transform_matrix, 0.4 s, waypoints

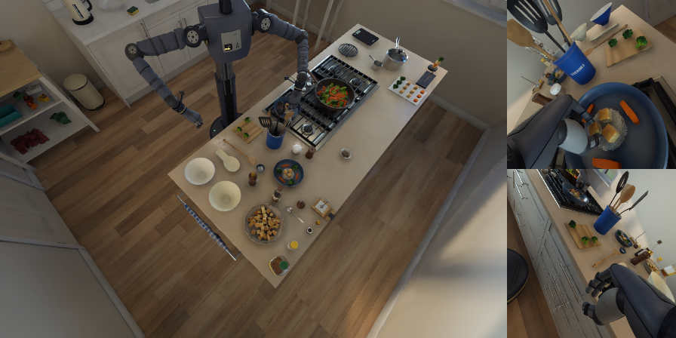R 370 -365 1029, 0 0 -100, 57 82 0, 16, tips 15 31 124, 21 62 125, 4 63 125, -13 63 122, -27 65 109. L 454 313 992, 0 0 -100, -71 70 1, 7, tips 15 -31 125, 15 -62 126, 6 -44 70, -10 -41 62, -22 -39 56. Base. Camera 1322 -398 2210, -38 19 -91, 39 92 3
right matrix: -0.819 0.574 0.000 0.370 0.574 0.819 0.001 -0.365 0.000 0.001 -1.000 1.029; gripper: 0.016; thumb: 0.015 0.031 0.124; index: 0.021 0.062 0.125; middle: 0.004 0.063 0.125; ring: -0.013 0.063 0.122; little: -0.027 0.065 0.109
left matrix: -0.705 -0.709 -0.004 0.454 -0.709 0.705 0.005 0.313 -0.001 0.006 -1.000 0.992; gripper: 0.007; thumb: 0.015 -0.031 0.125; index: 0.015 -0.062 0.126; middle: 0.006 -0.044 0.070; ring: -0.010 -0.041 0.062; little: -0.022 -0.039 0.056
base: 0.000 0.000 0.000

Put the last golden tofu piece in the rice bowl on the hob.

right matrix: -0.820 0.573 0.002 0.370 0.573 0.820 0.002 -0.366 0.000 0.002 -1.000 1.029; thumb: 0.015 0.032 0.124
left matrix: -0.705 -0.710 -0.003 0.454 -0.710 0.705 0.005 0.313 -0.002 0.005 -1.000 0.995; gripper: 0.005; thumb: 0.016 -0.031 0.125; index: 0.015 -0.061 0.126; little: -0.021 -0.039 0.057
